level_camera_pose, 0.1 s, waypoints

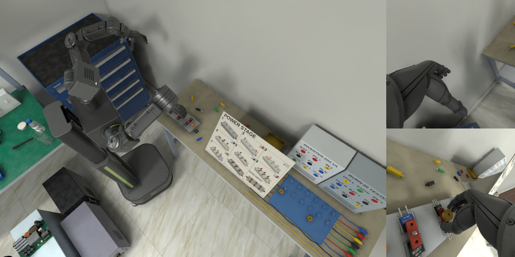R -157 1140 718, 0 100 -1, 98 0 -19, 34, tips 13 16 104, 17 63 106, 4 63 105, -11 63 102, -24 65 92. L -393 899 1075, 0 100 0, -83 0 -56, 81, tips 13 10 103, 18 -89 104, 3 -90 105, -11 -90 102, -24 -88 86. Base. Camera 1211, -6 88 47, 100 7 0
R461785430500600499598500481034t500500500i500500500m500500500r500500500l500500500 L402725519500600500417500444081t500500500i500500500m500500500r500500500l500500500 B500500500

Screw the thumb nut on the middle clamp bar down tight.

R461785430500600500598500521035t500499500
